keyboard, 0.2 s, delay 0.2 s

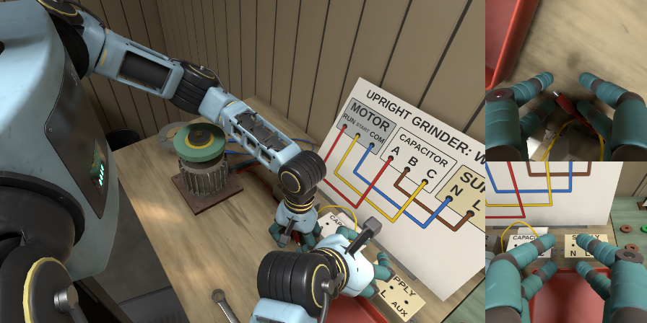R 199 482 239, 65 62 44, 56 0 -83, 21, tips 19 -19 131, 19 19 131, -19 19 131, -19 -19 131. L 108 636 357, 2 100 -7, -90 5 44, 27, tips 18 22 131, 19 -22 131, -19 -21 131, -19 21 131. Base. Camera 1453, -1 72 70, 100 2 0

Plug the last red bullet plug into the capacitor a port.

L> x13 thumb 0 -2 0 index 0 2 0 middle 0 2 0 ring 0 -1 0
